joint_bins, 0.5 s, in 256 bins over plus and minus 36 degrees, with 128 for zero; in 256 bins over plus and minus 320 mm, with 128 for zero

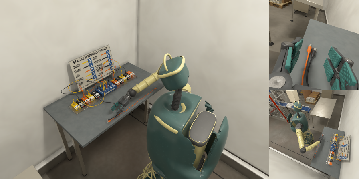R joints 91 64 58 116 -5 -22 70, 632 -140 930, 17 91 -38, 98 -19 0, 60. Torso joints 724. Base. Camera -202 829 2212, 42 -65 -63, -83 -55 1

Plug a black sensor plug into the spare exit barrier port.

110 113 148 141 146 180 124 136 128 128 128 128
